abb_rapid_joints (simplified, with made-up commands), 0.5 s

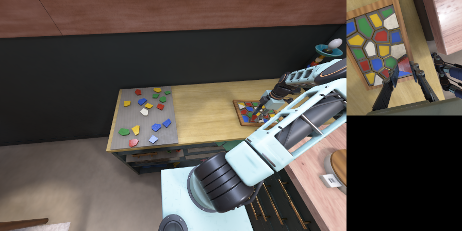R joints 67 55 25 81 -26 51 -117, 396 -455 894, 0 1 -100, -99 14 0, 37. Torso joints 414. Base. Head -6 54. Camera -8 127 1541, 58 -6 -81, -10 -100 0
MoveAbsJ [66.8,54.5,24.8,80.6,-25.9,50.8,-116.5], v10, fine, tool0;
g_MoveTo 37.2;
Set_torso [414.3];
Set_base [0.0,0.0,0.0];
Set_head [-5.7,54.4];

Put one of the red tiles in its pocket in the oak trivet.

MoveAbsJ [67.0,55.7,24.7,80.0,-26.4,49.8,-117.7], v30, fine, tool0;
g_MoveTo 29.0;
Set_base [0.0,0.1,0.0];
Set_head [-5.8,54.2];
